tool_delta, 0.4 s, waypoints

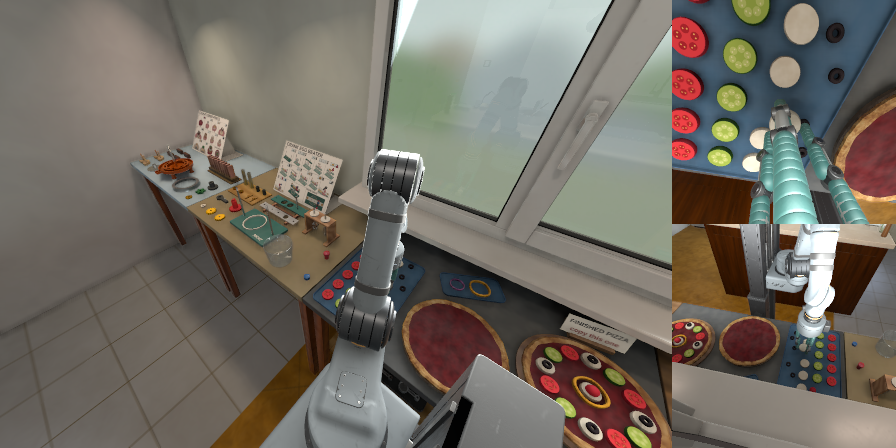R 155 706 526, 0 100 0, 93 0 38, 42. Base. Camera 761, 0 63 78, 100 0 0

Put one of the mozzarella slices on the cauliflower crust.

R355569485500500500499
